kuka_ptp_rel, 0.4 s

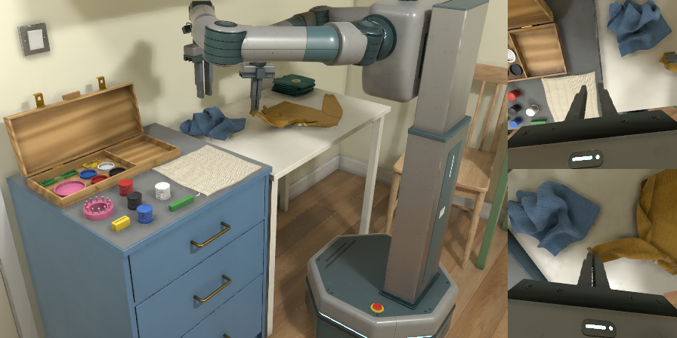R joints 83 3 -94 89 -97 80 -60, 554 129 862, 0 9 -100, -56 -83 -7, 3. L joints 104 68 -99 111 96 -92 42, 532 427 1001, 0 0 -100, 0 -100 0, 27. Torso joints 691. Base. Camera -596 1575 1548, 55 -69 -46, -78 -63 1

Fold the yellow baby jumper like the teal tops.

R: PTP_REL {A1 -1.36, A2 -6.37, A3 -1.47, A4 -9.17, A5 -0.34, A6 0.69, A7 0.50}
R: GRIP(0.9)
L: PTP_REL {A1 0.01, A2 -0.02, A3 0.01, A4 0.03, A5 0.00, A6 -0.02, A7 0.05}
